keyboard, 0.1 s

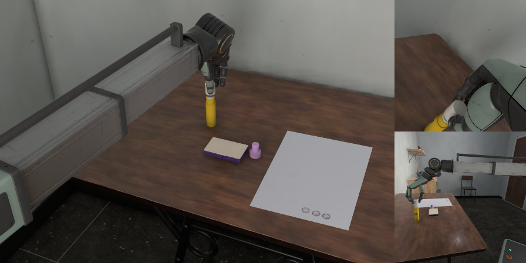R 4 732 1237, -1 100 6, 9 -6 99, 16, tips 16 31 124, 22 64 126, 4 60 124, -12 57 122. Camera 850, -2 58 82, 100 4 0

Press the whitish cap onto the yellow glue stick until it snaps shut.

> f1 x15
